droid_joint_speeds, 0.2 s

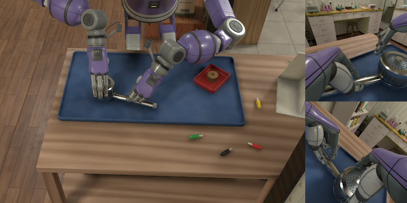R joints 149 62 -111 116 -110 65 -122, 551 -232 73, 0 -1 -100, 100 2 0, 96, tips 15 -9 124, 21 102 125, 4 102 125, -12 103 121. L joints 107 16 -71 85 64 -54 56, 589 -142 35, -19 -52 -83, -94 35 -1, 2, tips 16 -35 125, 17 -59 125, 6 -44 65, -10 -42 57. Torso joints 293. Base. Camera 1457 -175 998, -66 9 -75, 10 99 3

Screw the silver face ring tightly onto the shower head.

[-0.20, 0.23, 0.19, -0.44, 1.20, -0.69, -2.61, 0.00, 0.000, 0.000, 0.000, 0.000, 0.000, 0.000, 0.000, 0.000, 0.000, 0.000, 0.000, 0.000, 0.00, 0.00, 0.00, 0.00, 0.00, 0.00, 0.00, 1.00, 0.000, 0.000, 0.000, 0.000, 0.000, 0.000, 0.000, 0.000, 0.006, 0.000, 0.000, 0.011, 0.000, 0.000, 0.000, 0.00]
